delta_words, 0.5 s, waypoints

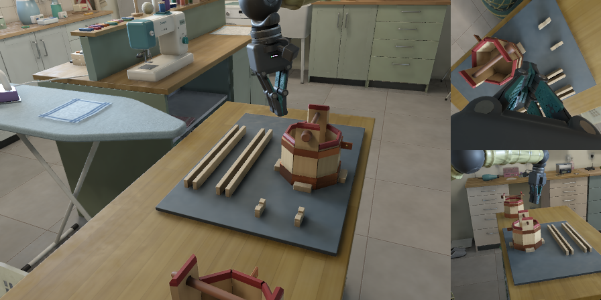R 104 307 753, 16 98 -8, -96 14 -26, 0. Camera 532, -2 48 88, 100 5 0

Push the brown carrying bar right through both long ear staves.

R left 10 down 63 away 83 tipnear 15 ccw 42 tipright 4
